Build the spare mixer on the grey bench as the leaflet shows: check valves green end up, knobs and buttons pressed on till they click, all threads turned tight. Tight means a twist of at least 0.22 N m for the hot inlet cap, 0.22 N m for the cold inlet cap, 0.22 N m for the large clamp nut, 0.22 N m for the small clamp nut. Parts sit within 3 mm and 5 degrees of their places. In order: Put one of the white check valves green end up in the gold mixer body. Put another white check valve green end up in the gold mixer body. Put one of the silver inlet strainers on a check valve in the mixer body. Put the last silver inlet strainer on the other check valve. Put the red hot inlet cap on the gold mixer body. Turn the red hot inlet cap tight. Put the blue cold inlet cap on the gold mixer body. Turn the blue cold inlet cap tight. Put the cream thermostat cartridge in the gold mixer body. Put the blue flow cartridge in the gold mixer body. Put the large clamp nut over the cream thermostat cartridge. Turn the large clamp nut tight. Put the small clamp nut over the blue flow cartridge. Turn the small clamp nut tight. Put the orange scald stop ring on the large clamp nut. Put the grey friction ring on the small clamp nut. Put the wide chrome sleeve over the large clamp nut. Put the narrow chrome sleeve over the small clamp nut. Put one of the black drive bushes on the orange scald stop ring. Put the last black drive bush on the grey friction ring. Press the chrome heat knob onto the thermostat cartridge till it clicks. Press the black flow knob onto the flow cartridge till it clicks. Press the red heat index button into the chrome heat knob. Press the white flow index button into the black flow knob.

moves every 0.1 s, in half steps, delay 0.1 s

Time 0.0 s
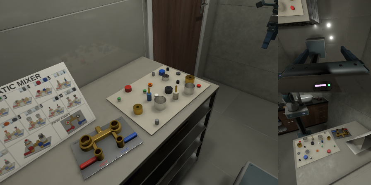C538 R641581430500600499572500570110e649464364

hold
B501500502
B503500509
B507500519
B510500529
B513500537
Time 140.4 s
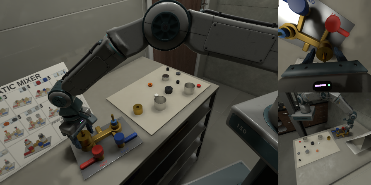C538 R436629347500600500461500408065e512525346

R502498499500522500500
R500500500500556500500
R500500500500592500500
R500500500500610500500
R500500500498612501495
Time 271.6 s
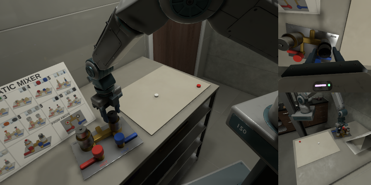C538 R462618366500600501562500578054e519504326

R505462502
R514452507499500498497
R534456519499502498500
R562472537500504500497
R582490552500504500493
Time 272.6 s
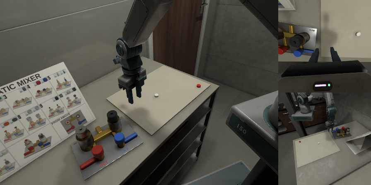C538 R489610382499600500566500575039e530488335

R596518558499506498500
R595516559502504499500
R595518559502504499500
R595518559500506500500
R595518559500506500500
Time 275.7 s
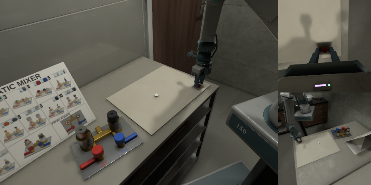C538 R571636434500600500578500563036e564498395

hold
hold
hold
R500498500500500500464
hold
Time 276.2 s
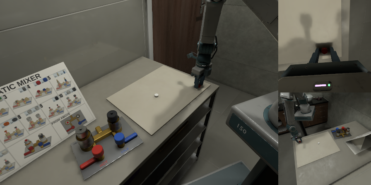C538 R572638433500600500578500563036e564499395

R500500500
hold
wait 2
R496486497
R490470494
R468454480
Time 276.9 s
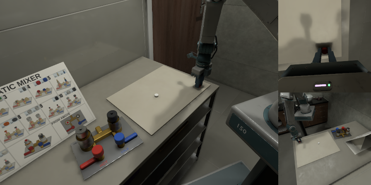C538 R571637433500600500578500563021e564498395

R445450464500498500500
R423456450500496500500
R411466443
R406474438497496499500
R405476439498494501500
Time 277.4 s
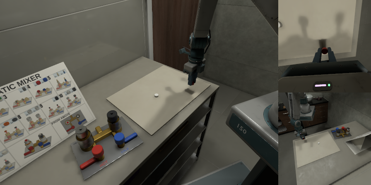C538 R556626424500600501577500564021e555489381

R406478438500494500500
R405478439500496500500e450490427
R405480439500496500500e451496426
R405480441500496500500
R407480440498494501500
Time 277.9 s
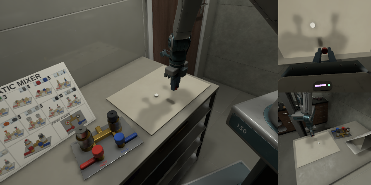C538 R531620408500600500574500567021e542486362

R405478439
R405478439500496500500
R405478441500494500500
R407480440
R407480440500496500500
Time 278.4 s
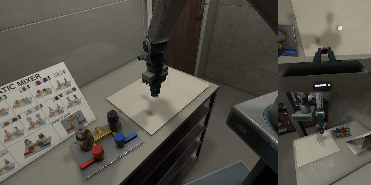C538 R506614392500600500571500571021e534486344

R405478439500496500500
R405478439501494502500
R405480441499494503500e477522451
R405480441498494501500e476526454
R405478441
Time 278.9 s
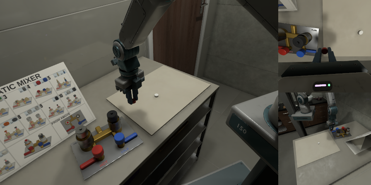C538 R482609377500600500568500574021e528490330

R406478438500496500500
R407478440500494500500
R405478441
R408482442501496502500
R412486445499496503500
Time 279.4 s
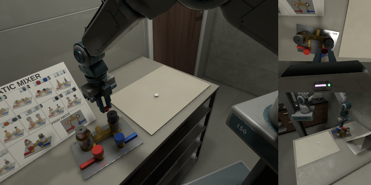C538 R457603361501600500565500576021e521499321

R420494449498496501500
R431506458500496500500
R450524469
R468532480
R486528493
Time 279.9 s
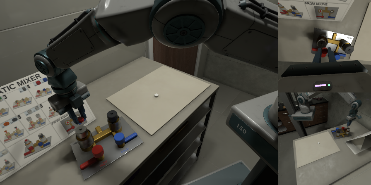C538 R437603349501600501562499579021e514512319

R496518500
hold
hold
hold
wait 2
R498510501
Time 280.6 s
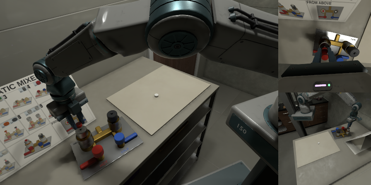C538 R436608348500600500562500578021e513516319

R498518501
R498522501
R500518500
R500512500
R500510500
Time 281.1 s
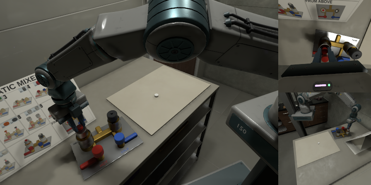C538 R435611348500600500562500578021e512518320

hold
hold
R500508500
R500512500
R500516500
R500520500
